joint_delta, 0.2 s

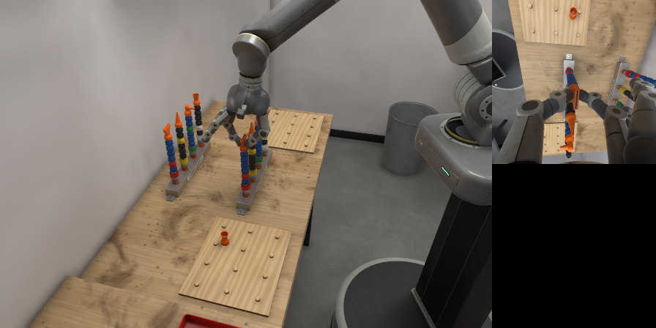R joints 13 29 -4 101 -11 52 -9, 614 -159 226, 10 -3 -99, 92 -38 10, 4, tips 0 -13 174, 30 105 171, 0 14 177, -30 106 171. Torso joints 804. Base. Camera 708 776 840, -8 -80 -60, -99 12 -2

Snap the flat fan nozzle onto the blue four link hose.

R500506500500500500500496t500504499i500502499m500493498r500501499 T499 B500500500
